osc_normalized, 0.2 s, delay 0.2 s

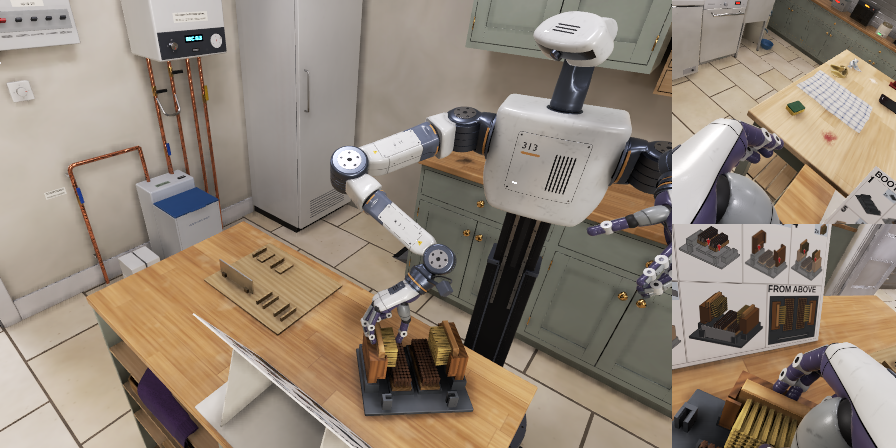R 533 -213 134, 28 8 -96, 53 -84 8, 46, tips 15 15 124, 24 76 125, 7 76 125, -10 43 56, -22 42 51. L 505 140 494, 46 -68 -57, -76 -63 15, 96, tips 15 12 123, 21 -106 124, 4 -106 125, -13 -107 122, -28 -104 102. Base. Camera 1189 -3 867, -75 -40 -53, -49 87 3

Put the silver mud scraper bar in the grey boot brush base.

[-0.023, -0.152, 0.166, -0.010, 0.010, 0.013, -0.28, -0.001, 0.006, 0.000, 0.000, 0.000, 0.000, 0.000, 0.000, 0.000, -0.006, 0.005, 0.021, 0.005, -0.016, 0.026, 0.000, 0.000, 0.000, 0.000, 0.000, 0.000, -1.00, 0.000, 0.000, 0.000, 0.000, 0.000, 0.000, 0.000, 0.000, 0.000, 0.000, 0.000, 0.000, 0.000, 0.000, 0.000, 0.000, 0.000, 0.000]
